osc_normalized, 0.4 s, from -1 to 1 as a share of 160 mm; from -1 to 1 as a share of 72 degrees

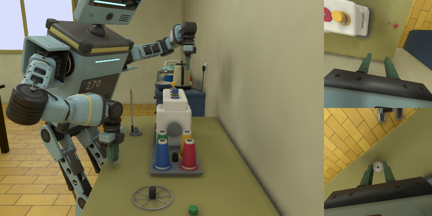R 338 -207 36, 0 0 -100, -8 100 0, 28. L 394 397 346, -1 1 -100, -44 90 1, 37. Base. Camera 968 -958 517, -46 85 -27, 88 48 0

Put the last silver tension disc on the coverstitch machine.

[-0.003, 0.243, 0.430, 0.002, -0.003, 0.064, 1.00, 0.000, 0.000, 0.000, 0.000, 0.000, 0.000, 0.32, 0.000, 0.000, 0.000]
